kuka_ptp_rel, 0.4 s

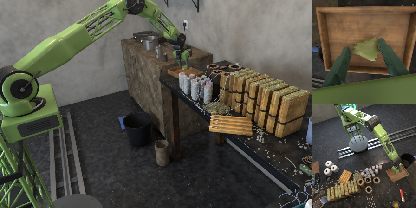R joints -18 66 66 1 28 -2, 1109 334 919, 32 11 -94, 32 -95 0, 61. Torso joints 809. Base. Camera 206 -1035 1524, 37 79 -49, 88 -46 -8

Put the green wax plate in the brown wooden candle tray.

PTP_REL {A1 -0.17, A2 3.37, A3 -3.11, A4 -0.12, A5 -0.26, A6 0.27}
GRIP(51.2)
